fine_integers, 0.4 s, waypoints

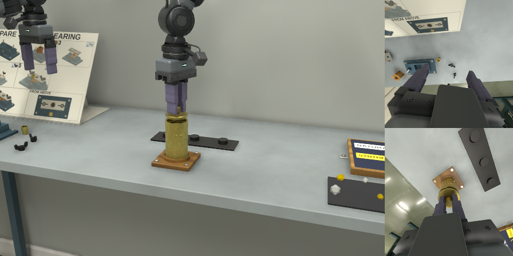R 367 -237 145, 0 0 -100, 99 -12 0, 19. L 324 221 202, 0 0 -100, 0 -100 0, 94. Base. Camera -388 -778 415, 79 52 -33, 55 -84 1
36710,-23664,14523,-23524,-20758,9,1881,32398,22096,20194,-31416,-4,0,9400,0,0,0

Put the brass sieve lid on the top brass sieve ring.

36660,-23665,14124,-23557,-20756,-5,1312,32401,22071,20192,-31416,-2,0,9400,1,-4,1
